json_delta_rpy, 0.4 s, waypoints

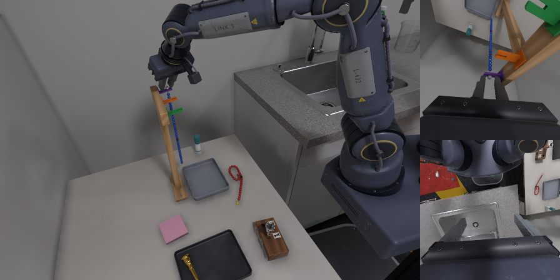R 308 25 538, 0 0 -100, 0 100 0, 110. L 382 652 397, 52 25 -82, -40 92 3, 20. Camera -294 658 717, 76 -14 -64, -23 -97 -7

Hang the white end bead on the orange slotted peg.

{"right": {"position": {"x": 0.1, "y": 0.1, "z": 0.1}, "rotation": {"roll": 0.1, "pitch": 0.0, "yaw": 0.0}}, "left": {"position": {"x": -0.2, "y": 0.0, "z": -1.2}, "rotation": {"roll": -0.1, "pitch": 0.0, "yaw": -0.1}, "grip": 0.13}}
